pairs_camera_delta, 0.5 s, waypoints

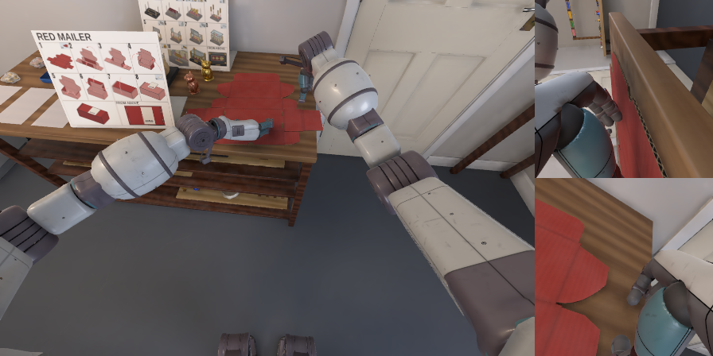R 151 -341 870, -1 58 81, 26 -78 56, 30, tips 24 23 134, 24 92 135, 9 54 93. L -56 -198 783, 15 -43 89, -99 -7 14, 96, tips 12 2 152, 24 -114 154, 6 -115 154. Base. Camera 1344, 0 -54 -84

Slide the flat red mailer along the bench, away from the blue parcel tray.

R: position x=+0 y=+0 z=+1 rotation rx=-0.1 ry=-0.2 rz=-0.5 grip=+1 thumb thumb_x=+0 thumb_y=+0 thumb_z=+0 index index_x=+0 index_y=+1 index_z=+0 middle middle_x=+0 middle_y=+0 middle_z=-1 | L: position x=+30 y=+37 z=-8 rotation rx=-1.4 ry=-0.9 rz=+0.6 grip=-2 thumb thumb_x=+9 thumb_y=-3 thumb_z=+1 index index_x=+6 index_y=-2 index_z=+0 middle middle_x=+0 middle_y=+0 middle_z=+0 | base forward=+0 left=+0 turn_left=+0.0
